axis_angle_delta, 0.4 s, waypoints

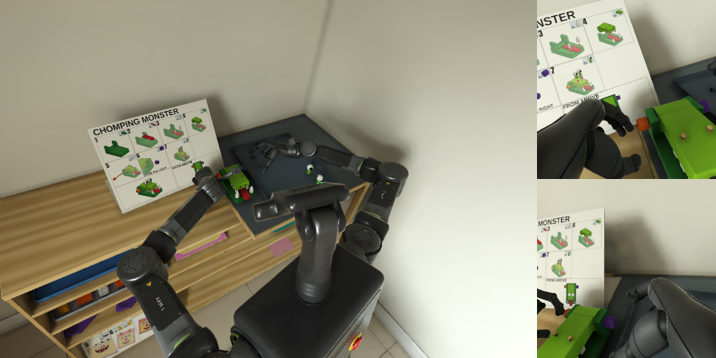R 593 -375 888, 28 69 -67, 96 -21 18, 96, tips 15 -11 123, 22 102 125, 5 97 126, -10 40 66, -21 39 59. L 629 -189 842, 17 -44 -88, -97 9 -23, 34, tips 15 -22 124, 23 -71 125, 6 -72 125, -10 -40 66, -22 -39 59. Base. Camera -25 289 1663, 46 -56 -69, -69 -71 12

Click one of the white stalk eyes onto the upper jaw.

right position: -0.8 -0.6 0.1; rotation: -0.91 0.38 -0.15 3.2; gripper: 9.6; thumb: 0.0 0.1 0.1; index: 0.2 -0.1 0.0; middle: 0.2 0.5 0.0; ring: 0.0 0.0 0.0; little: 0.0 0.0 -0.1
left position: 0.1 0.8 0.8; rotation: 0.74 0.05 -0.67 0.8; gripper: 3.5; thumb: -0.1 0.0 0.0; index: 0.0 0.0 0.0; middle: 0.0 0.0 0.0; ring: 0.0 0.0 0.0; little: 0.0 0.0 0.0
base: 0.0 0.0 0.0
